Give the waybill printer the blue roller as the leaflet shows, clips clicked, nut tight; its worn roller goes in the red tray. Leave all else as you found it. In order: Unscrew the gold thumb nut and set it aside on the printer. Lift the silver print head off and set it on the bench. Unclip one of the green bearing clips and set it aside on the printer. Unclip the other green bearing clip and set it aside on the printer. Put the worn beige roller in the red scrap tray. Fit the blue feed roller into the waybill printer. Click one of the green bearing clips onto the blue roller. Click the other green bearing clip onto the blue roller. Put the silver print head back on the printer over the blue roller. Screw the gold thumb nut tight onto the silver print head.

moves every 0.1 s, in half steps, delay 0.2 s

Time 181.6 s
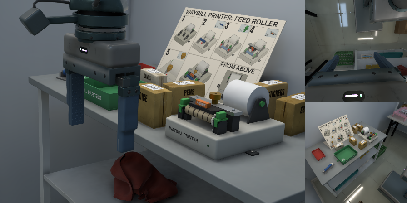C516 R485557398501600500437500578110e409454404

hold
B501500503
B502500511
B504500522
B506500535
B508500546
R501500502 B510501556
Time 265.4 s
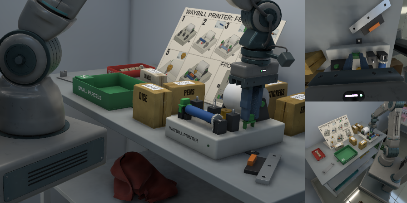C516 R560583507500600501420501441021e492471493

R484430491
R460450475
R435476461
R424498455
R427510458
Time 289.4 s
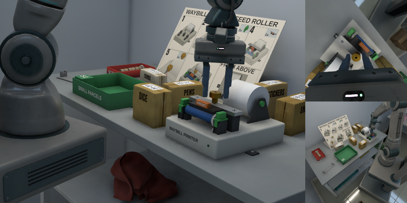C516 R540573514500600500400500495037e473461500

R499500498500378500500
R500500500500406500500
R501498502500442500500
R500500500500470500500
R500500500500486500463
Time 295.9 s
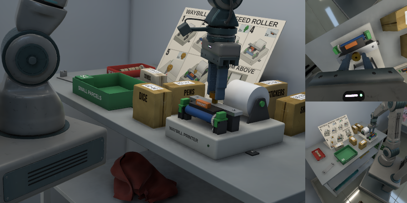C516 R541573514500600500462500593037e472461505

R500500500500372500500
R500500500500372500500
R500500500500372500500
R500500500500372500500
R500500500500372500500
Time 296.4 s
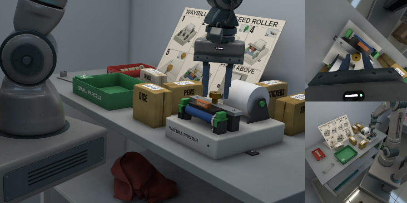C516 R540573514500600500400500506037e472461501

R500500500500372500500
R500500500500392500500
R500500500500426500500
R500500500500458500500
R500500500500480500500
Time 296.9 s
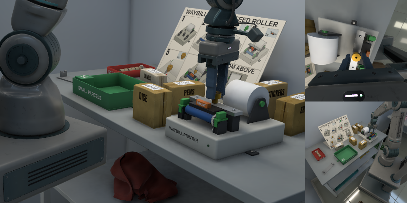C516 R540573514500600500447500415037e473461497

R500500500500492500463
hold
hold
hold
R500500500500508500500
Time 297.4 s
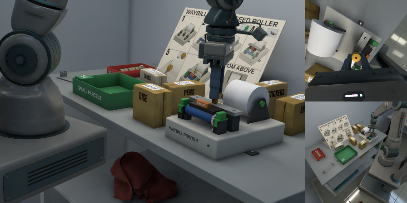C516 R541573514500600500466500406027e473461496

R500500500500526500500
R500500500500556500500
R500500500500592500500
R500500500500616500500
R501500502500626500500
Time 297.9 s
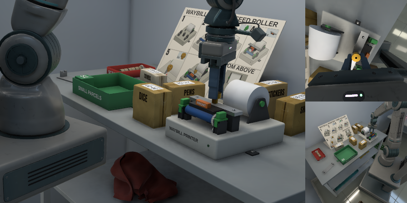C516 R541573514500600500449500414027e473461497

R501500502500628500500
R501500502500628500500e499500509
R501500502500628500500
R501500502500628500500
R501500502498628501500
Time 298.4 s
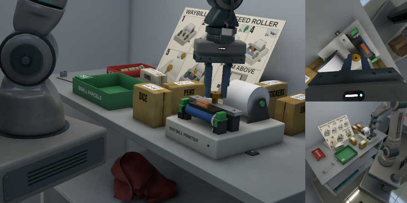C516 R540573514500600500400500504027e472461500

R503500501498628501500
R503500501500628500500
R503500501499628498500
R503500501499628498500
R503500501497630499500
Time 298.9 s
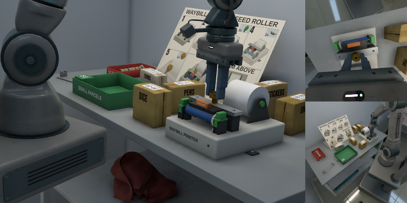C516 R540573514500600500460500591027e472461504

R502500499497628499500
R502500499498628501500
R502500499498628501500
R502500499498628501500
R502500499498628501500
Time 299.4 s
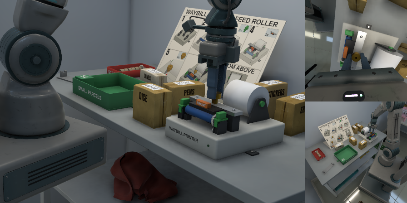C516 R540573514500600500565500576027e471461509

R502500499498628501500
R502500499498628501500
R502498499498628501500e498504518
R500498500498610501500
R500498500500580500500
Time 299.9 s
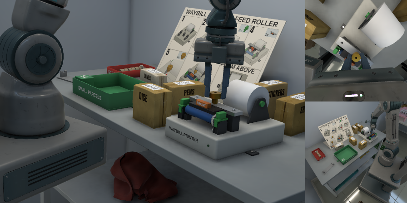C516 R540573514500600500597500475027e470462514

R500498500500546500500
R500498500500520500500
hold
hold
R500498500500500500510
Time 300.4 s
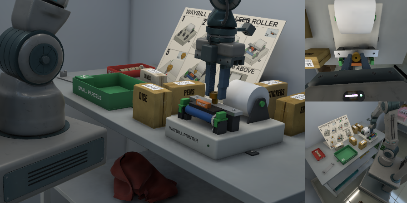C516 R541573514500600500564500423027e470463517

hold
R499500498500496500500
R499500498500482500500
R500500500500462500500
R500500500500426500500
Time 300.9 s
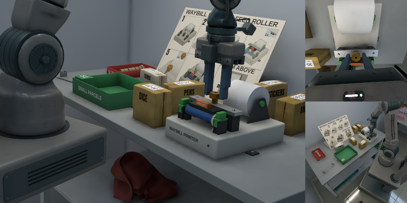C516 R541573514500600500565500424037e470462517

R500502500500394500500
R500500500500376500500
R500500500500372500500
R500500500500372500500
R500500500501372502500
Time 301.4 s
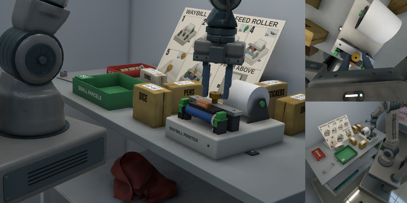C516 R541573514500600500598500483037e470462513

R500500500501372502500
R500500500501372502500
R500500500500372500500
R500500500502372499500
R500500500502372499500
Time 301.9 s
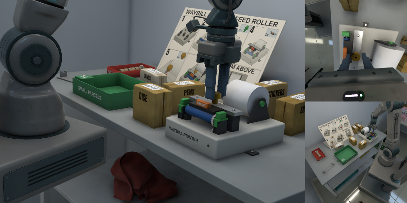C516 R541573514500600500558500581037e471461508

R500500500500372500500
R500498500500372500500
R500498500500372500500
R499500498500372500500
R500500500500372500500
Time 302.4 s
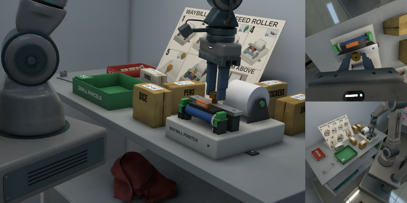C516 R541573514500600500452500588037e472461504

R500500500500372500500
R500500500500372500500
R500500500500372500500
R500500500500372500500
R500500500500372500500
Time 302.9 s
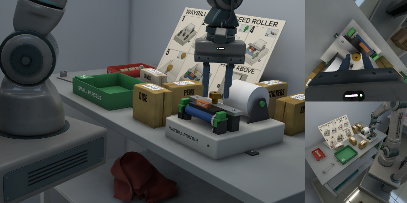C516 R541573514501600500400501495037e472461500

R498500501501378502500
R500500500501408502500
R500500500500442500500
R500500500502472499500
R498500501502486499463
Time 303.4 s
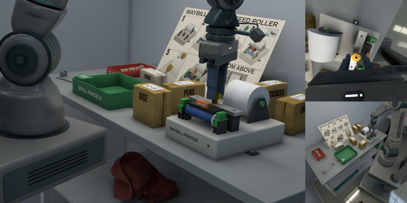C516 R540573514500600500453500412037e473461496

hold
R500500500
hold
R500500500500504500500
R500500500500518500500
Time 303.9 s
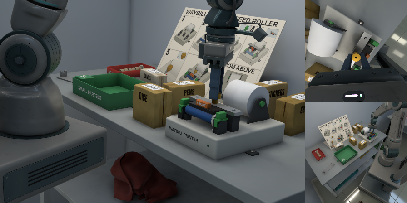C516 R540573514500600501466500406027e473461496

R500500500500538500500
R500500500498574501500
R500500500498606501500
R500500500498624501500
R500500500498628501500
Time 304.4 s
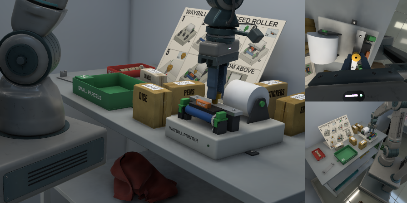C516 R540573514500600501434501425027e473461497

R500500500498628501500
R500500500498628501500
R500500500498628501500
R500500500498628501500
R500500500500628500500
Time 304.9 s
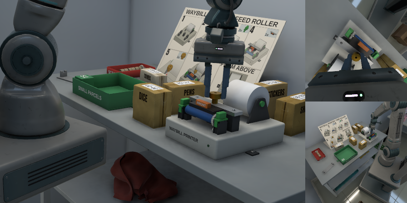C516 R540573514501600500403501526027e472461501

R500500500500628500500
R500500500500628500500
R500500500500628500500e502500510
R500500500500628500500
R500500500500628500500
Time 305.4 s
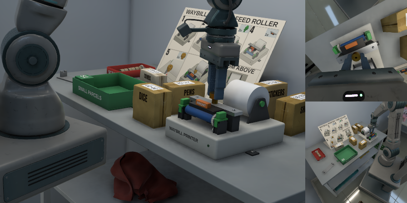C516 R540573514500600500481500598027e471461505

R500500500498628501500
R500500500498628501500
R500500500498628501500
R500500500498628501500
R500500500498628501500
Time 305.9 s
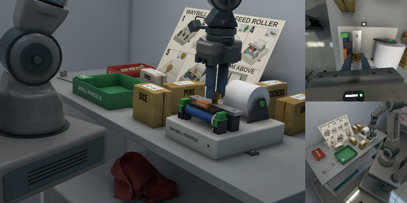C516 R540573514500600500580500560027e471461509

R500500500498628501500
R500500500500628500500
R500500500500622500500
R500500500500596500500
R500500500500564500500
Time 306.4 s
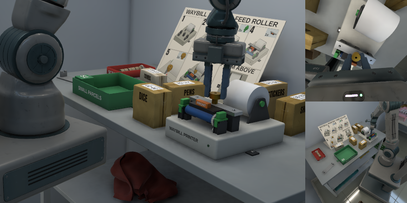C516 R540573514500600500589500454027e470462515

R500500500500532500500
hold
hold
hold
hold
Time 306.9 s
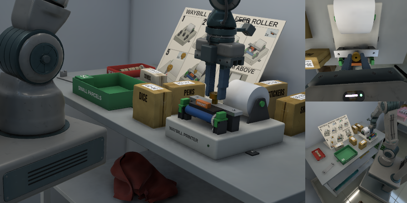C516 R540574514500600500564500423027e470462518

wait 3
R500502500500500500510
hold
R500500500
hold
R500500500500490500500
R500500500500474500500
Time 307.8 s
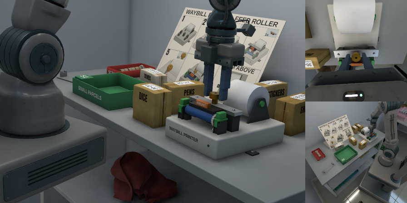C516 R540574514500600500564500423037e470463518

R502500499500444500500
R500500500500408500500
R500500500500382500500
R500500500500374500500
R500500500501372502500
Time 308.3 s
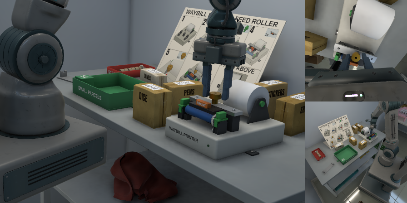C516 R540574514500600500592500462037e471462516

R500500500501372502500
R500500500500372500500
R500500500500372500500
R500500500501372502500
R500500500501372502500
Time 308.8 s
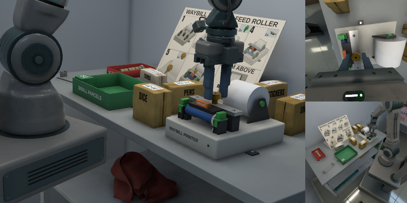C516 R541574514500600500575500566037e471461510

R500500500502372499500
R498500501502372499500
R500500500500372500500
R500500500500372500500
R500498500500372500500
